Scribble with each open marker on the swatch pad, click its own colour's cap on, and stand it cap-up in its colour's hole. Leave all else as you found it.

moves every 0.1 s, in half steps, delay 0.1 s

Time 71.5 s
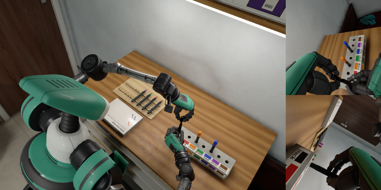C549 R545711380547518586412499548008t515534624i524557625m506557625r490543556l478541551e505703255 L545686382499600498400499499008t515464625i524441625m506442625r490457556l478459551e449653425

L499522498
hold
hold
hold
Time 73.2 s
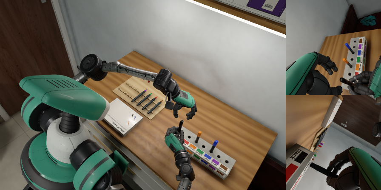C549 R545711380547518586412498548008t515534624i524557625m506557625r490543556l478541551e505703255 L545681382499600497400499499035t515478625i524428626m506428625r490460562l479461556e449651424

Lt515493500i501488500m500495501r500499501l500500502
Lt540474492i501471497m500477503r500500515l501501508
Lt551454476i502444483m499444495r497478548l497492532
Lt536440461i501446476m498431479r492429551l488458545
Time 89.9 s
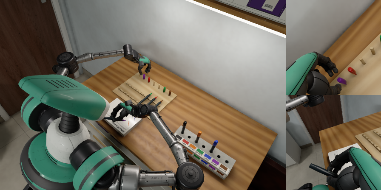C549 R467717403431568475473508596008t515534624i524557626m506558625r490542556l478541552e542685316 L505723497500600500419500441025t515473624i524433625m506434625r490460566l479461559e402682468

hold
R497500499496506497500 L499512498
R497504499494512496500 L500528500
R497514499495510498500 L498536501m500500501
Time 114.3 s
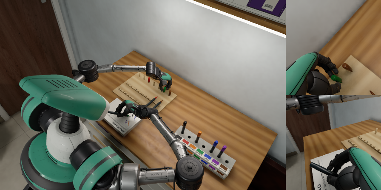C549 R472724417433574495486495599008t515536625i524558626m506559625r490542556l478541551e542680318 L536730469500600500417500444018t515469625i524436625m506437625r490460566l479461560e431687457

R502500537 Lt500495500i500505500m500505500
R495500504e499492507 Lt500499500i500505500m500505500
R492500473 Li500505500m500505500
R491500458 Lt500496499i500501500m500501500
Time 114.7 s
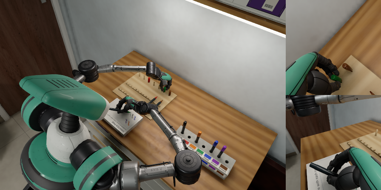C549 R471724421433574495486495599008t515536625i524558626m506559625r490542556l478541551e542680324 L537731469500600500417500444011t515467625i524441626m506442626r490460566l479461560e431687457

R492500464 Lt500491498i499502499m500501499r500500499l500500499
R496502495 Lt501486496i499503499m500503498r500500497l500500497
R499502527 L498496501t501486496i499505498m500505497
R500500542 L498480501i499506498r500500497l501500497
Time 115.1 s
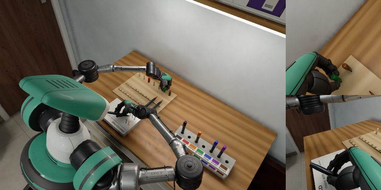C549 R470724417433574495486494599008t515536625i524558626m506559625r490542556l478541551e542679319 L536731469500600500417500444008t515464625i524441626m506442626r490460564l479461558e431687457

R501496539 L500464500t501493498r500500497l501499497
R502480523501500497500 L501456497m500503499r500500497
R509462505504500494500e496474497 L501458497r500500497l500500498e501476497
R532454487515498475500e497458466 L500472500r500500497l500500498
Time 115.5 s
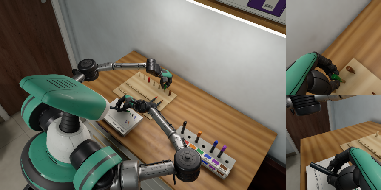C549 R471722424434575495486494599008t515536625i524558626m506559625r490542556l478541551e541679326 L537724469500600500417500444006t515463624i524441626m506444625r490460561l479460555e431685457

R559458475524498458500e496454440 L499486498
R582466462531496448500e494464417 L503484483500506500500
R597474452534496444500 L507472464500510500500t501492498m500502499r500499499l500499499
R603478445535494442500 L513456434501514502500
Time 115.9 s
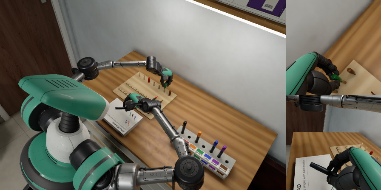C549 R485715418458590509481482596008t515536625i524558626m506559625r490542556l478541551e541671315 L537720467500600500416500446006t515464624i524441626m506444625r490460558l479460553e432682456

R601484442535492444500 L515456409502516504500
R600482440535488444500t503516495i497490497r499501499 L519452398501518502500r499499499l500499499
R596484437534486444500 L516454398500520500500
R589482436534482446500 L514456398500520500500
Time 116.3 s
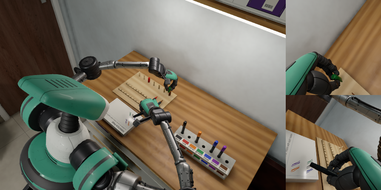C549 R508711407496595532464468588008t515536625i524558626m506559625r490543556l478541551e537675291 L540710448498600501410499456006t515463625i524441626m506444625r490459557l478459552e436678453

R585484436535480448500 L512452397500520500500r500498499
R581486438537478447500 L510452398498520501500e528470469
R577488438536478445500 L508450399498520501500
R570488441534476446500e435542437 L506450400500520500500
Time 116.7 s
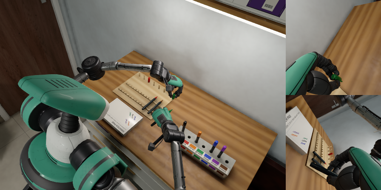C549 R527707395523579557440465572008t515535625i523558626m506559625r489543556l478542551e526685271 L543701427498600501405499470006t515463625i524441626m506444625r490457556l478458551e441673447

R562492444535474448500e442546452 L504446401499520498500
R556496450535474448500 L503446402499520498500
R549502455536474445500 L502444404499520498500e514452458
R540516463534476446500 L499450403497520499500e507436455
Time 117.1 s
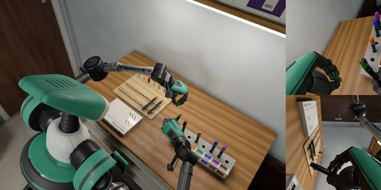C549 R540705384535550579418476552008t515535625i523558626m506559625r489543556l478542551e513694259 L544690406499600501401499484006t515463625i524441626m506444625r490457556l478458551e446667440

R533522476534478451500 L500450410497518499500e503432450
R523524487528484460500 L499458428500512500500e499442452
R514522496520490471500 L498472448500508500500e499462465
R506512499510496484500 L499484474e500480480
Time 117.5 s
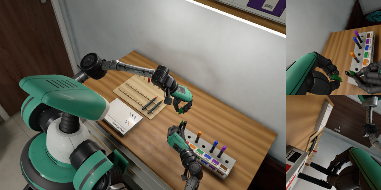C549 R546708380535520592407493537008t515535625i523558626m506559625r489543556l478542551e509702257 L544680389500600501400500495006t515463625i524441626m506444625r490457556l478458551e448654429

R501504502504498494500 L498494492
hold
hold
R498504501 L504504489497502499500e500496496
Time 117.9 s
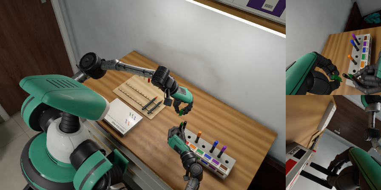C549 R546709380534515593406497535008t515535625i523558626m506559625r489543556l478542551e508704258 L544679387500600500400500496006t515463625i524441626m506444625r490457556l478458551e447652427

R497510504 L507512477495502498500e500492491
R497508504 L506518475495502498500e503496492
L504522480496502500500
R500500500499500503500 L501526488
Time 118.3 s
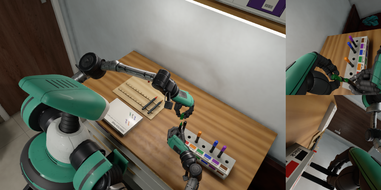C549 R546711380534515593406497535008t515535625i523558626m506559625r489543556l478542551e509704258 L545682383501600497400500498006t515463625i524441626m506444625r490457556l478458551e448651426

L500528496
R498500501500500500500 L500528500
L500528500
L500518500
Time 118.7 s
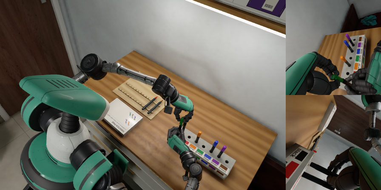C549 R546711381534516593407496535008t515535625i523558626m506559625r489543556l478542551e509704258 L545688382500600496400500498006t515463625i524441626m506444625r490457556l478458551e448653427

hold
Rt502517494i499491496
hold
Lt501494498i499505498m500501500
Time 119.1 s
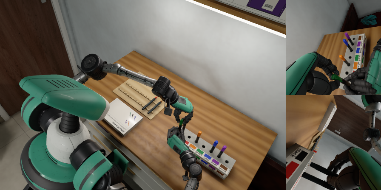C549 R546711381534516593407496535008t515536625i523558626m506559625r489543556l478542551e509704258 L545690382500600496400500498006t515463625i524441626m506444625r490457556l478458551e449654427

Lt500498500i500502500
L500502500t500501500i500499500m500499500
Lt500501500i500499500m500499500
Lt500502500i500498500m500498500
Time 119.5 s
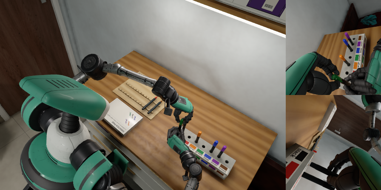C549 R546711381534516593407496535008t515536625i524558625m506559625r489543556l478542551e509704258 L545690382500600496400500498009t515465625i524440626m506443625r490457556l478458551e449654427

L498482501t500502500i500497500m500497500
L498462501t500506500i500495500m500494500r500501501l500501501
L499452498t500510500i500490500m500489500r500502504l500502504
L499456498t500511499i500491499m500488500r500501503l500501503e495480485
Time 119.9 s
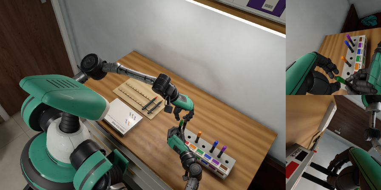C549 R546711381534516593407496535008t515536625i524558625m506559625r489543556l478542551e509704258 L545685382500600496400500498017t515469625i524435626m506438625r490458557l478459552e448653427

L500472500r500501506l501501505e495484489
Lr500501505l501501504e498494496
Lr500501505l501501504
L500500500r500500502
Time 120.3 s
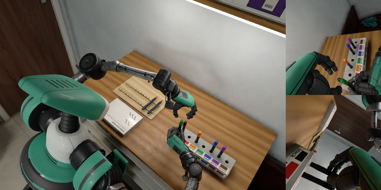C549 R546711381534516593406496535008t515536625i524558625m506559625r489543556l478542551e509703258 L545680382500600496400500498036t515478624i524428625m506428625r490460564l479461558e448650424

Lr500500502
Lt515493501i500488501m500495502r500500502
Lt540475493i502466497m500478503r500501516l501502505
Lt551455478i502445484m499444495r496475548l497493529
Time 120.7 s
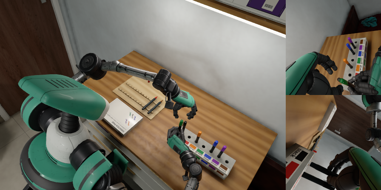C549 R546711381534516593407496535008t515536625i524558625m506559625r489543556l478542551e509703258 L545681382500600496400500498038t524475625i524420626m506425626r490460567l479461559e448651424

Lt536441462i502449477m498431479r492424547l487459544
Lt502439455i500467479m498447475r493402517l477425525
Lt490461469i500484486r496421483l483428499
Lt485481486i500492492m499491492l493457484
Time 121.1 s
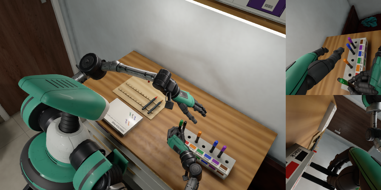C549 R546711381534516593407496535008t515536625i524558625m506559625r489543556l478542551e509703258 L545681382500600496400500498034t568406580i526363603m505352608r482376614l461406603e448651424

Lt492495499m500496496r500488489l500484488
L500502500501500497500t495498501l502493493
L508518503501498488500r500499499
L517540503502498477500t501500500
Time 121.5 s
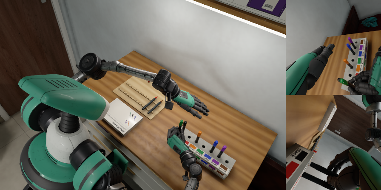C549 R546711381534516593407496535008t515536625i524558625m506559625r489543556l478542551e509703258 L546681382502600497400502498030t556397575i527357597m504347602r482355597l460378586e448650425

L530566503505498463500t501500499
L542582500506498451500e498538538
L542586487508490450500t501500499e518562525
L539580475506480455500t499500500e535584504
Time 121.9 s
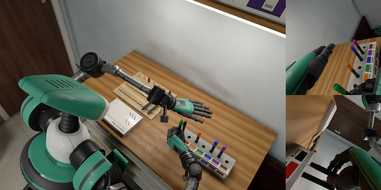C549 R546711381534516593407496535008t515536625i524558625m506559625r489543556l478542551e509703258 L554695383530595501405530496030t557396574i527357597m505346602r482355598l460377585e447654431

R501502497497500499500 L526558475503482470500e533580495
R500508496 L513544485501488484500e524566495
R499506498497500499500 L505532496501494493500e512548501
L500528500e506538504
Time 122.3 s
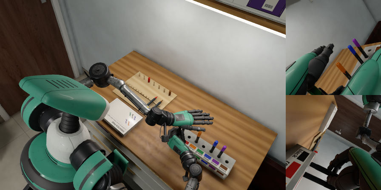C549 R546712380534517592407497535008t515536625i524558625m506559625r489543556l478542551e509703258 L559707379546588507413547486030t556396574i527357597m505346602r482355598l460377585e453670432

L500528500e504536505
L500530500e504534503
L500534500e504538503
L500540500e504546503
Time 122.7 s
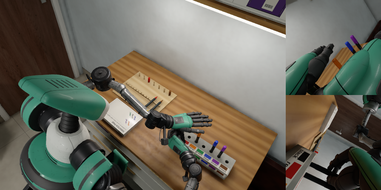C549 R546712380535517592407497535008t515536625i524558625m506559625r489543556l478542551e509703258 L559710379547588508413547486030t556396574i527357597m505346602r482355598l460377585e454677432

L503542501
hold
hold
hold
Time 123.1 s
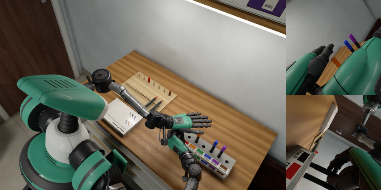C549 R546712380535517592407498536008t515535625i524558625m506559625r489543556l478542551e509703258 L558711379544589508412545487030t556396574i527357597m505346602r482355598l460377585e454680432

L508518503
L505494502
R503494501 L500468500498500492500
R504490498 L483446497498504492500
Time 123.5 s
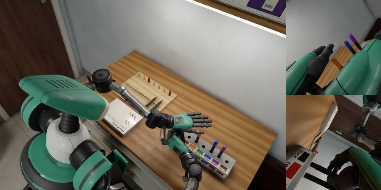C549 R546712380534517592406497535008t515535625i524558625m506559625r489543556l478542551e509703258 L559710379544590508411545486030t556396574i527357597m505346602r482355598l460377585e454680432

R515484489500502500500 L441440488499508494500e471458533
R529482477500506500500 L404452479501512497500e456440547
R547482465500512500500 L389462475500516500500e450448550
R559486457499516503500 L394470477498516501500e455472545
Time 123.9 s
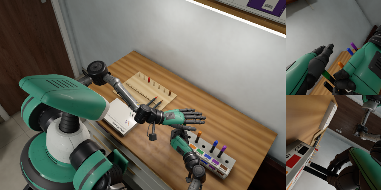C549 R550709377537517591407497538008t515535625i524558625m506559625r489543556l478542551e508703258 L545699376547588505412548492030t556396574i527357597m505346602r482355598l460377585e449673438

R567488455499518503500 L415474484498512501500e463482535
R570494456500518500500 L441484492501508502500
R572500466501520497500 L470490497
R571508478499520498500
